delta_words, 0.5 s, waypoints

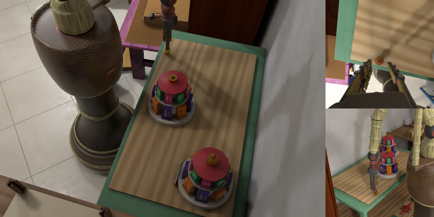R 26 1126 1157, 0 100 -1, 1 -1 -100, 51. Base. Camera 1986, 0 84 54, 100 0 0

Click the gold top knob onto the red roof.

R right 1 down 38 tipaway 1
